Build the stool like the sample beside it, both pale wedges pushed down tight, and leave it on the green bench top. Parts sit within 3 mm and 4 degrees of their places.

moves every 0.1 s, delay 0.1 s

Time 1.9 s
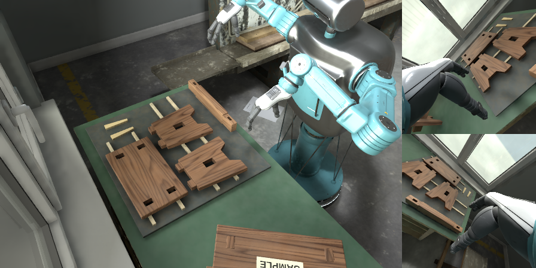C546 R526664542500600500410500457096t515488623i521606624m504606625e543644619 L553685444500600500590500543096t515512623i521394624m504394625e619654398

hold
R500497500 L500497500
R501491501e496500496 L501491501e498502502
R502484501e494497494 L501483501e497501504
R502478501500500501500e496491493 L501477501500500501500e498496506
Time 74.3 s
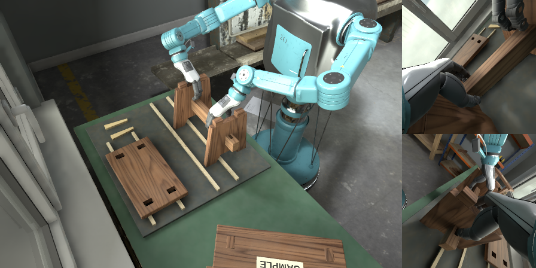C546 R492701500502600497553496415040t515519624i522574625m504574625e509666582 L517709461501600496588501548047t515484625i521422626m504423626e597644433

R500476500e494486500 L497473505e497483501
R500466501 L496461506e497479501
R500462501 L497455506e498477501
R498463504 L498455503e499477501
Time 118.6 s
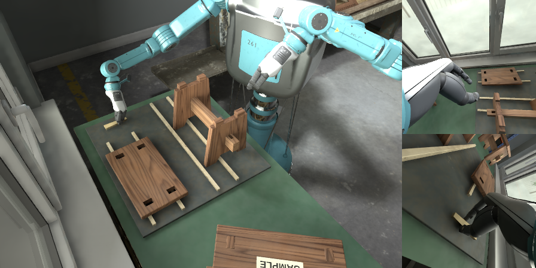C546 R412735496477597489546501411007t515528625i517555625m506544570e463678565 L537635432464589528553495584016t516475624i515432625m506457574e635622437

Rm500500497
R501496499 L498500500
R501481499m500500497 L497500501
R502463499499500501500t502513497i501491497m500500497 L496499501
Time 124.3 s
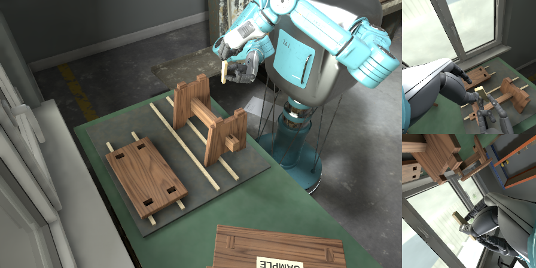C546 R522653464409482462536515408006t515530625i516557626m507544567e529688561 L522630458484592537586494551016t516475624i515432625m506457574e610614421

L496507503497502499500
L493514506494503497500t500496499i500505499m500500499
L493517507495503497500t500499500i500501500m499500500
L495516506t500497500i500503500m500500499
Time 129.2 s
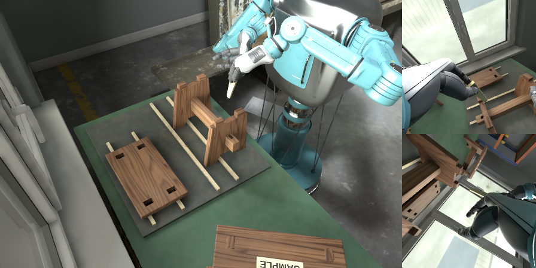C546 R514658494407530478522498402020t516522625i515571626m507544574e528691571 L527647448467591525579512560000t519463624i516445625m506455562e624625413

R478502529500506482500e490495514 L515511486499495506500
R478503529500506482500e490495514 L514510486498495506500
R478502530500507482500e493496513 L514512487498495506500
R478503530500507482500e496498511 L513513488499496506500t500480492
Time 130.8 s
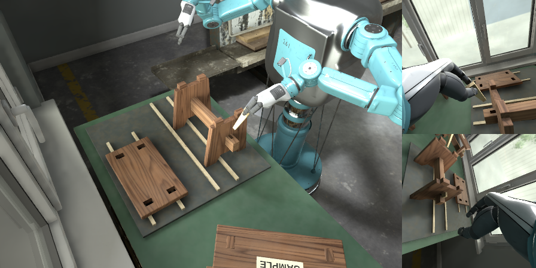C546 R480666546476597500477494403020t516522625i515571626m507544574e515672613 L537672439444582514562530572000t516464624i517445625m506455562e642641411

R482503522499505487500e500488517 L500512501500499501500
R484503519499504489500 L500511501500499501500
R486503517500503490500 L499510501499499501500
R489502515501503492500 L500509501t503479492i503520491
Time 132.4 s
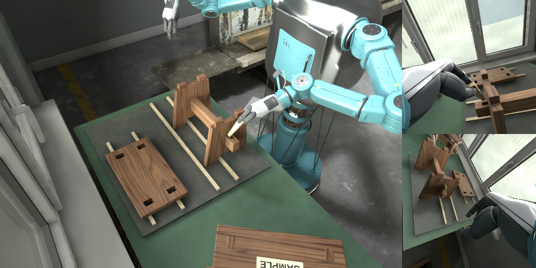C546 R471668558500600499468499405020t516522625i515571626m507544574e515666619 L535684443444581516565532569000t516464624i517445625m506455562e639648411

L501506501
L503504502
L504503503
L504501502502500497500
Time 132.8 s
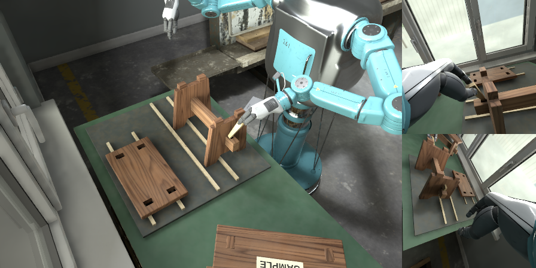C546 R471668558500600499468499405020t516522625i515571626m507544574e515666619 L536686444444581516565532569000t516464624i517445625m506455562e639649412

L502500501503500495500
L497498499504500493500
L494498497505500492500
L493498496505500492500e490488499
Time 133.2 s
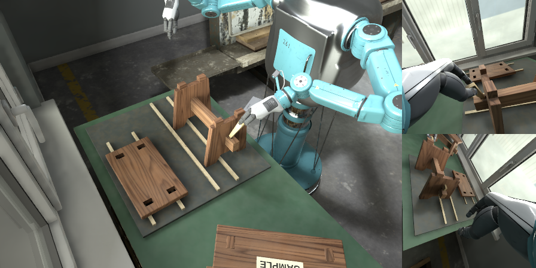C546 R471668558500600499468499405020t516522625i515571626m507544574e515666619 L535686443451585520567522571000t516464624i517445625m506455562e637646411

L492499496505500491500
L490500496505501489500
L488501496504502487500
L487502497503503488500
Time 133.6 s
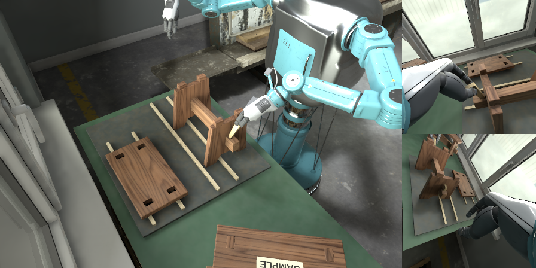C546 R471667558499600499468499405020t516522625i515571626m507544574e515666619 L532686442465590526570506571000t516464624i517445625m506455562e631641411

L489505499501504491500
L493508501499503494500
L496511502
L498509501499500498500
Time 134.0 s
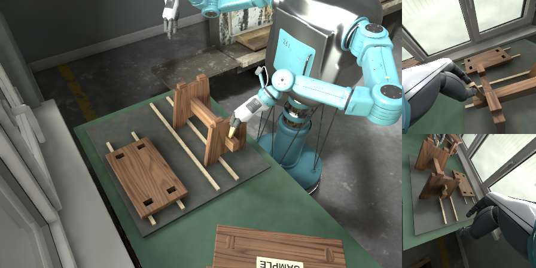C546 R472667558499600499468499405020t516522625i515571626m507544574e515666619 L529687442474593528573500568000t516464624i517445625m506455562e625640412

hold
hold
L499511503498503500500t504476490i504523488m500500501
L498517505496506499500t505469485i505530483
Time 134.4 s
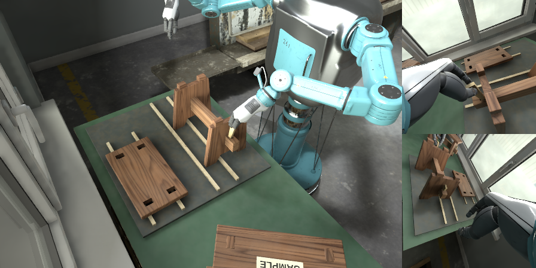C546 R472667558499600499468499405020t516522625i515571626m507544574e515666619 L528688442475593527574501567000t516464624i517445625m506455562e624640413

L498520506495505498500t505468484i506531482
L497521505495502497500t505467484
L498521505496500497500
L499520503497500497500e490504503
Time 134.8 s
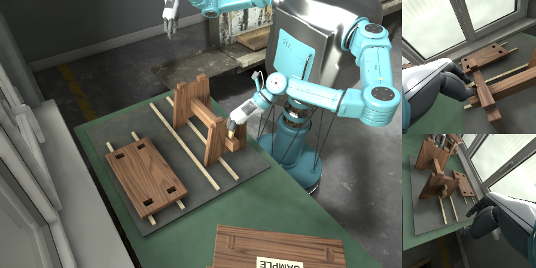C546 R472667558500600499468499405020t516522625i515571626m507544574e515666619 L527694444479595521577503563000t516463624i516445625m506455563e621643414

L500521502497500497500
L500520501
L500518501
L500514501
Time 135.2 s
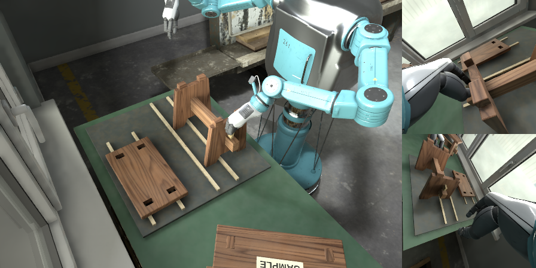C546 R472667558499600499468499405020t516522625i515571626m507544574e515666619 L527700444481596519577503563000t516463624i516445625m506455563e618644414

L501511500
L501509500
L501508500
hold
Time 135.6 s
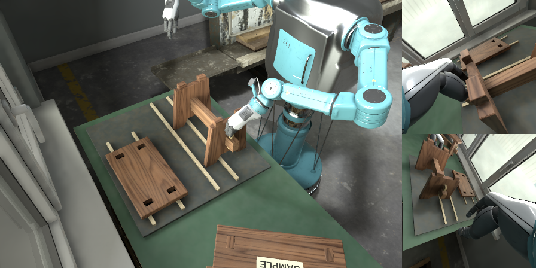C546 R472667558499600499468499405020t516522625i515571626m507544574e515666619 L527701445481596519577503563000t516463624i516445625m506455563e618645414

hold
L501508500
L501509500
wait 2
L501510500
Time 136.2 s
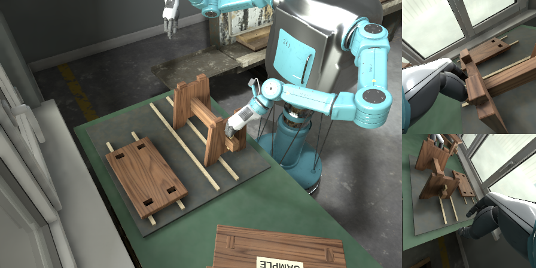C546 R472667558499600499468499405020t516522625i515571626m507544574e515666619 L527702445481596519578503563000t516463624i516445625m506455563e618645414

hold
L501510500
hold
hold
L501510500
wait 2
L501511500
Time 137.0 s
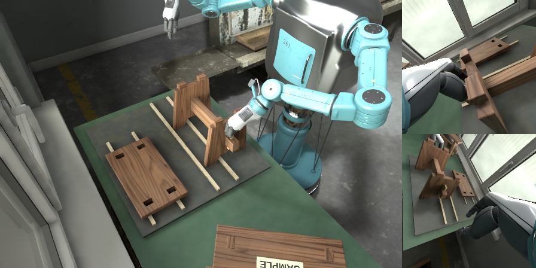C546 R472667558499600499468499405020t516522625i515571626m507544574e515666619 L527702445481596519578503563000t516463624i517446625m506455563e618646415

hold
L501511500
hold
Lt504468484i507531482
hold
hold
L501512500
hold
hold
L501513500
L501514500
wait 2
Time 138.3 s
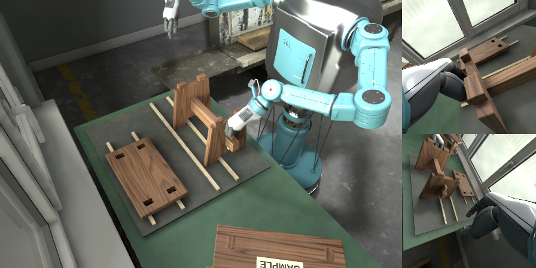C546 R472667558499600499468499405020t516522625i515571626m507544574e515666619 L527703445480596519578503563000t515463624i516446625m506455563e618646415

hold
L499501499500500500500
hold
hold
hold
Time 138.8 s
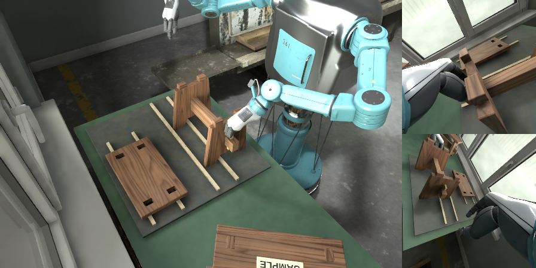C546 R471667558500600499468499405020t516522625i515571626m507544574e515666619 L526702444481596519578503563000t515464624i516446625m506455563e618646415

hold
L500500500
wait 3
Lt503473488i505526486
Lt501489496i502510496
Lt500501500i500499500
Lt500501500
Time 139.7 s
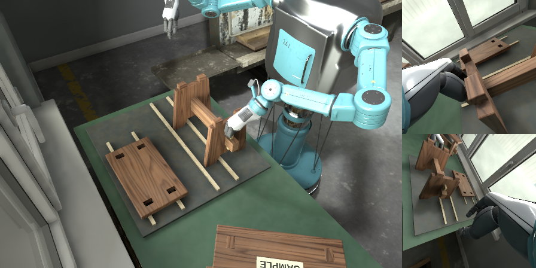C546 R471667558500600499468499405020t516522625i515571626m507544574e515666619 L526702444480596519578503563000t515465624i517444625m506455563e618646415

Lt500502500i499499500
Lt500502500i499498500
Lt500504500i499495500m500500501
Lt500510500i499488500m500501505
Lt500508500m500502507
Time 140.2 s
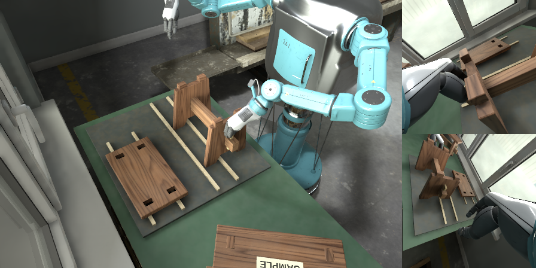C546 R471667558500600499468499405020t516522625i515571626m507544574e515666619 L526702444480596519578503563006t514469624i516440625m506455564e618646415

Lm500500505
Lt501502500m500499504
Lm500500502
L500499499m500500502
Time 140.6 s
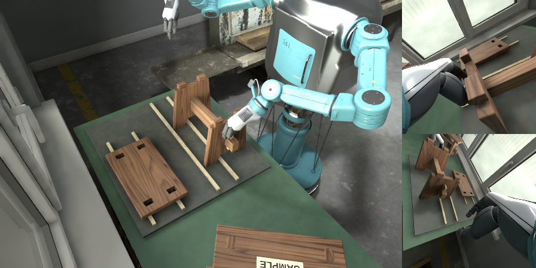C546 R471667558500600499468499405020t516522625i515571626m507544574e515666619 L526702444480596519578503563018t515476624i515431625m507455571e618646415

L503492497500500499500m500500502
L506483493500500500500
L510472488m500500502
L512464483
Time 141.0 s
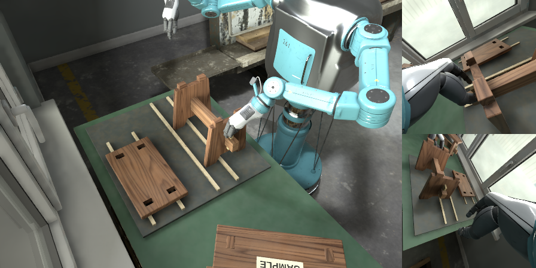C546 R471668558500600499468499405020t516522625i515571626m507544574e515666619 L529696441480596519578504563018t515476624i515431625m507456573e622643413

L511461484
L508462488m500501501
L504466494e506482499
L501471498
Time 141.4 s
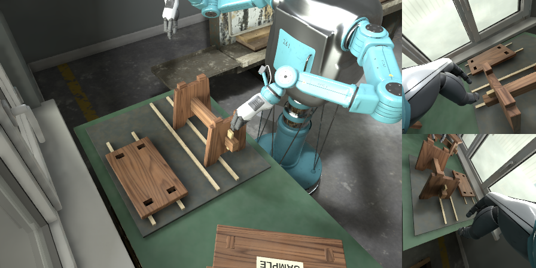C546 R471667558500600499468499405020t516522625i515571626m507544574e515666619 L532680436480596519578504563017t515476624i515431625m507457574e628636412

L500482500
hold
hold
hold
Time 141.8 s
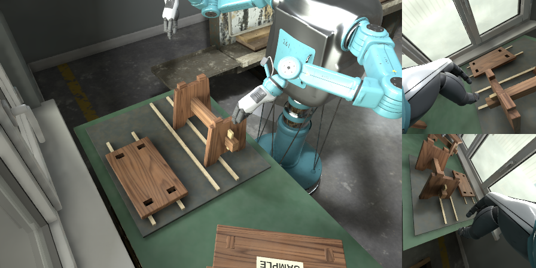C546 R471668558500600499468499405020t516522625i515571626m507544574e515666619 L532675436481596519578503563017t515476624i515431625m507457574e628633412

B503501500
B512503500
B526506500
B540510501
B550513501
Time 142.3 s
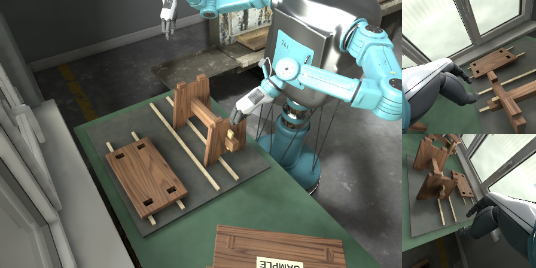C546 R466667553499600499468499405020t516522625i515571626m507544574e507666612 L527675431480596519578504563017t515476624i515431625m507457574e621633404

B555514501
B556514500
B552513500
B545511501
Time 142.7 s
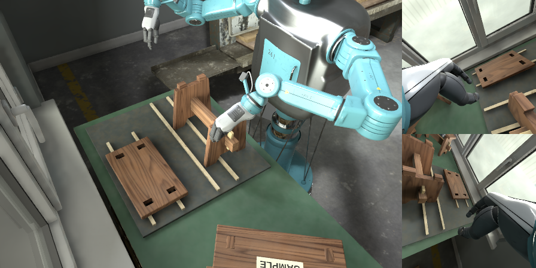C546 R449668534500600499468499405020t516522625i515571626m507544574e490666594 L510675413480596519577503563017t515476624i515431625m507457574e603633386

B534509501
B520505500
hold
hold
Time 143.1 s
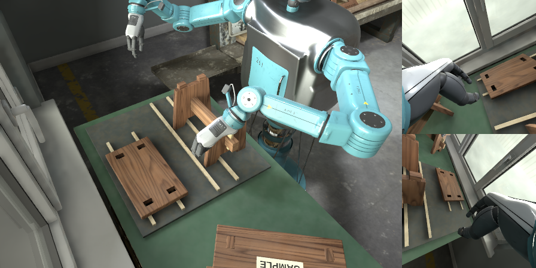C546 R439668524500600500469500405020t516522625i515571626m507544574e482666586 L500675402481596519577503563017t515476624i515431625m507457574e596633379

hold
hold
hold
hold
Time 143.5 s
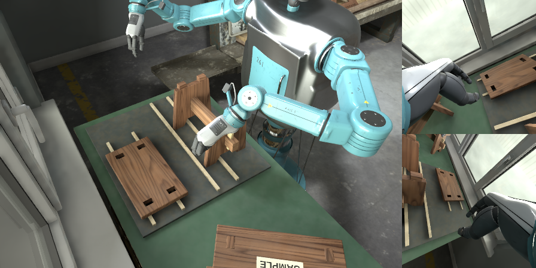C546 R440668525500600499469499405020t516522625i515571626m507544574e483666587 L501675403480596519577503563017t515476624i515431625m507457574e597633379

hold
R497503490498504497500t500497500i500503500 L493502495502501501500t500505500i500495500
R494506480496508494500t500492500i500508500 L485505489505502503500t500507500i500493500
R492508472495512492500t500489500i500511500 L480508484506503504500
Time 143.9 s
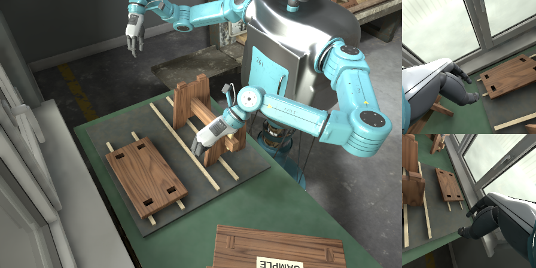C546 R439668522502600497465498406022t515521625i515573626m507544574e482667584 L499676402480596521578503563021t515478624i515428625m507457574e596634379

R491509468494514492500 L478510483507504504500
R490510466493515491500 L477514482507504504500
R490511466493515491500 L476518482507504504500
R491511466493515491500 L477521483506504504500
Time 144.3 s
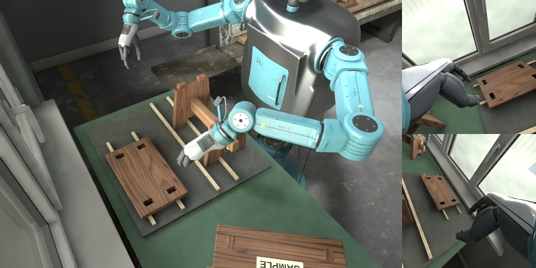C546 R435672508514598487446496416037t515511625i515583626m507544574e480670574 L489681396476592532581501558027t515483624i515424625m507457574e592639380

R491511466492514491500 L479524484505503504500
R491511466492514491500 L482527486504502503500e486513505
R491513465493515491500 L485530489504502502500e486512505
R490520464493515491500 L488531491502501502500e488516506
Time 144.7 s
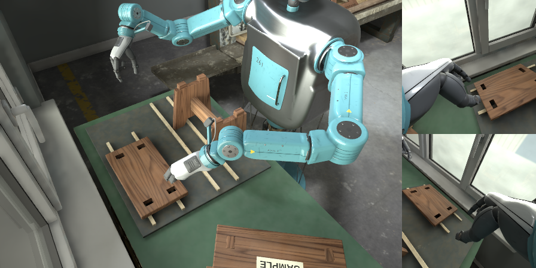C546 R431677493522593472429496429037t515511625i515583626m507544574e480674564 L480691390474588540584500554028t515483624i515424625m507457574e585645382

R490528463494514492500 L491532493501500501500e489517506
R491536465495511493500 L493529495501500501500
R493543469496508495500 L494529496
R493546474 L495527497
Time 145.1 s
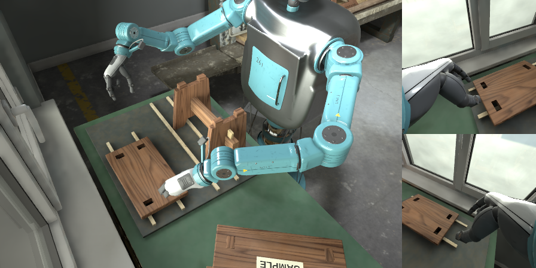C546 R427689478527588460417500444037t515511625i515583626m507544574e483679554 L477704387473587543584500554028t515483624i515424625m507457574e581652385

R495546479499502499500 L496525498
R496544483 L497523497
R497541485 L497522498
R497536487 L496520498
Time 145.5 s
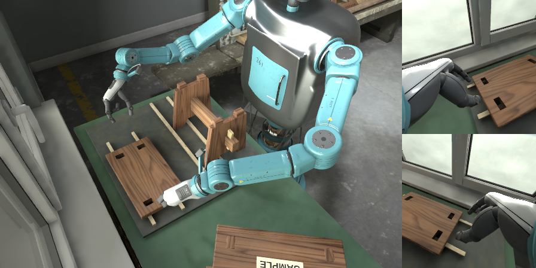C546 R425708469528586458416501446037t515511625i515583626m507544574e486682547 L475714386473586543584500554028t515483624i515424625m507457574e578658388

R497531489 L497518498
R497527491 L498515498
R498522492 L498513498
R499513495 L498508499
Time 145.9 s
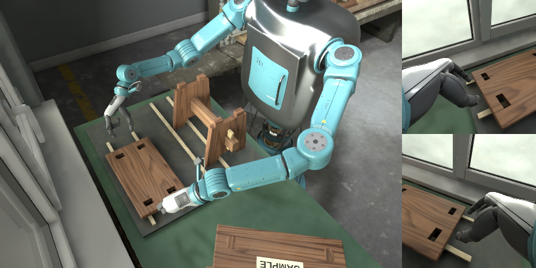C546 R424721464528587458416501446037t515511625i515583626m507544574e488683541 L474722385473586543584500554028t515483624i515424625m507457574e575662391

L499503500
hold
hold
hold
hold
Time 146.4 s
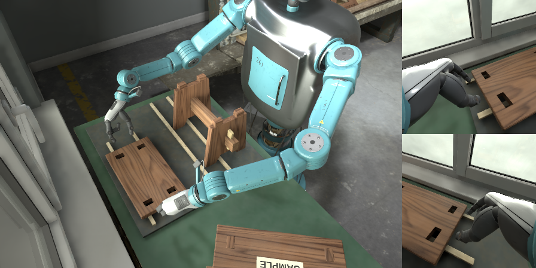C546 R424723463527587458416500446037t515511625i515583626m507544574e488683541 L473723385473587542584500554028t515483624i515424625m507457574e575662391

R501510499 L499510502
R502520498500501501500 L497520504
R503524497 L497524505
R503521496 L497522503
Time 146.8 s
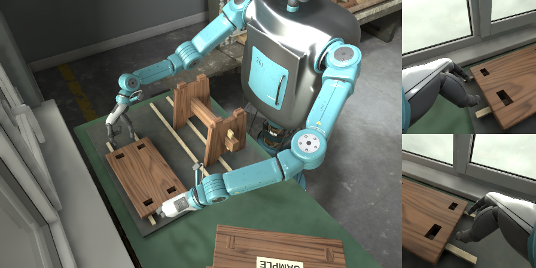C546 R424730463526587458415500447037t515511625i515583626m507544574e489684539 L472730387473587542584500554028t515483624i515424625m507457574e573666394

R502517497 L498518503
R501513498 L499514502
R501507499 L500508501
hold
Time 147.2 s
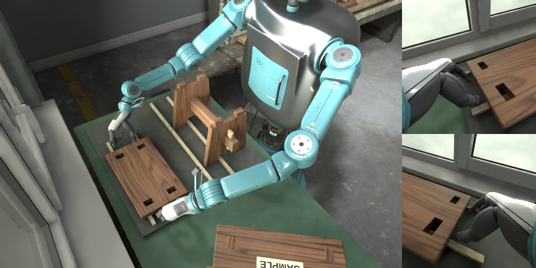C546 R425735462526587458415500447037t515511625i515583626m507544574e490684537 L472736387473586542584500554028t515483624i515424625m507457574e571670397

R500501500
hold
hold
R502500497 L498500503i500499500
R503500494t499500499 L495500506t500501501
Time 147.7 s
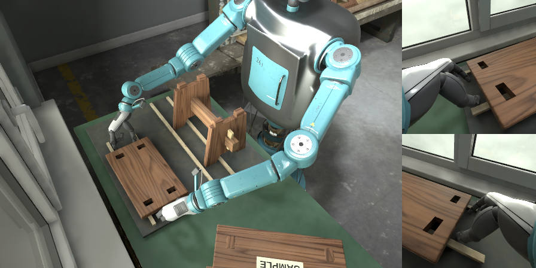C546 R425735461526587458415500447037t516511625i515583626m507544574e490684537 L472736388473587542584500554028t515483624i515424625m507457574e571670398

R505500492 L494500508e495496501
R505500492 L495500508
R505500492 L495500508
R506500491t502500501 L494501509t502500500
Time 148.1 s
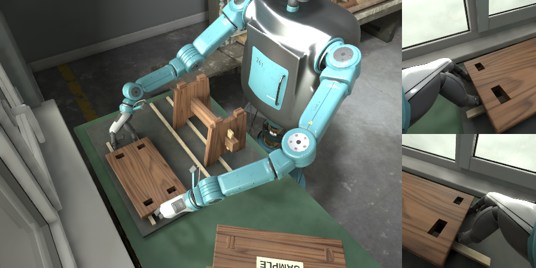C546 R426735459526587458415500447038t512510624i514583625m507544574e490684536 L470735390473587542584500554029t512483625i514423625m507457574e569668398

Rt504500501i501500500 L494501509
Ri502500500 L495502509500501501500t505500500i502501500
Rt507500501 Lt506499500
Ri503500500
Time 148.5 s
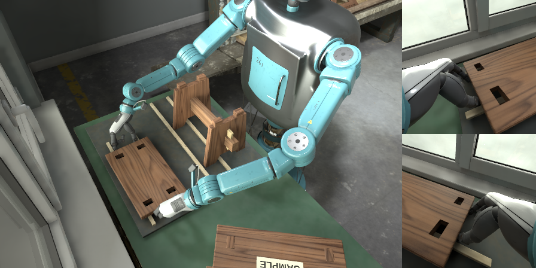C546 R426735459526587459415500447038t511511624i513583625m507544574e490684536 L470735390474587541584500554029t512484624i514423625m507457574e569668398

R505500493t508500500 L496500508t507499501i503501501
R505492493t509500500i504499500 L496492509
R506481494t510500500 L496481509t508499501i503501501
R508465496i504499501 L498465512t509500500
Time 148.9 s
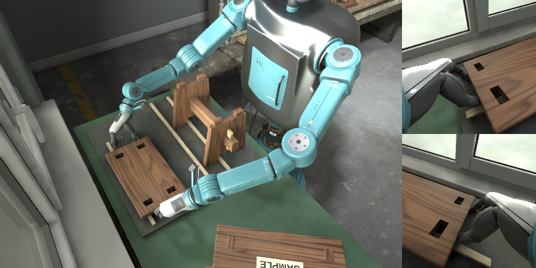C546 R426732459526587459415500447037t512511624i514583625m507544574e491685537 L470733390474587541584500554029t512483625i514422626m507457574e570666396

R510455500t511500501i504499501 L501455515i503502500
R514451504498499499500i504499501 L504450520t510500500i504502500
R517451508t511500501 L506450524e516471483
R519451510t512501500 L509450527t510499500
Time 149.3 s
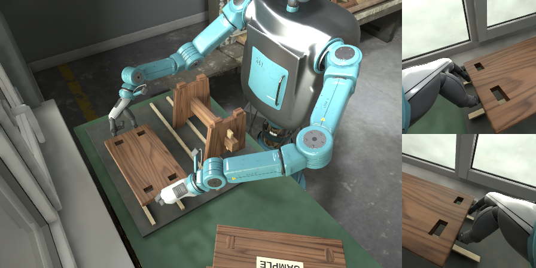C546 R430714463525587458415500448038t513511625i515583625m507544574e490686545 L473714394473588540584500555029t513483624i515423625m507457574e578655387

R521452512t508500500i502498500 L510450528t510499500i503502500
R522452512t504504500i501495500m500500499 L511450529t511499500
R522452512t503509500i501490500m500500497 L511451529
R522453513t504508500i502492500 L512451530t511499500e511477494
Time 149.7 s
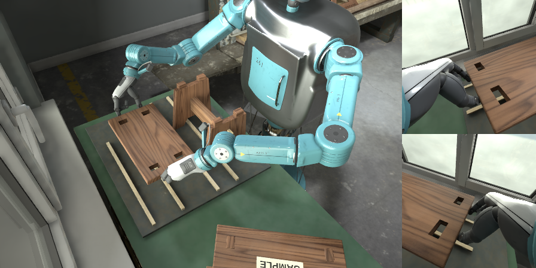C546 R436695471525587458415500448036t510512624i513582625m507544573e488686552 L480695402473587540584500555029t514484624i516423625m507457574e585646383

R523455515t505505500i502494500m500500497 L513453530t511499500
R528461518t505501500i502498500m500500497 L518458532
R532468521t505500500i502499500m500500497 L522467535t511498500
R535480521t505499500i502499500 L525477535
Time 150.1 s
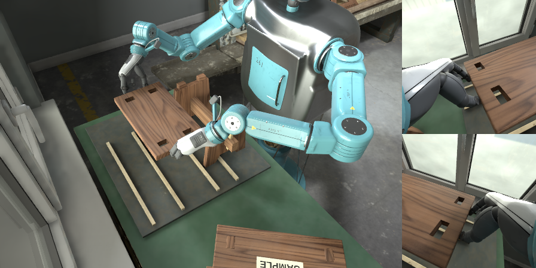C546 R445679480525587458414500449032t510515624i513581625m507544569e487684559 L489679412473587541584500555029t514484624i516423625m507457574e591639380

R535489520t505498500i502499500m500500501 L526487535t512498500i502501500
R534495518t506497501 L525493532
R531498516i502500501m500500502 L522496530
R528500513m500500502 L518497526i501501501e506497499
